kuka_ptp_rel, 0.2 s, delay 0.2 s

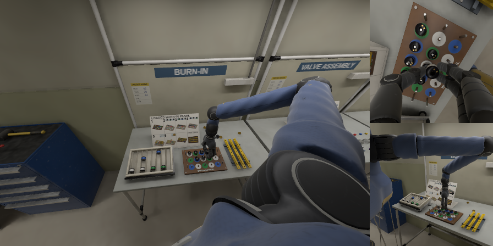R joints 94 80 -124 120 -64 -13 -44, 489 -540 104, -1 1 -100, -99 17 1, 23, tips 0 -23 176, 15 22 178, -15 23 178. Torso joints 923. Base. Camera 123 -61 889, 62 -45 -64, -59 -81 0

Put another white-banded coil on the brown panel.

PTP_REL {A1 -1.29, A2 1.79, A3 0.03, A4 -1.66, A5 1.36, A6 -0.18, A7 -4.83}
GRIP(8.2)
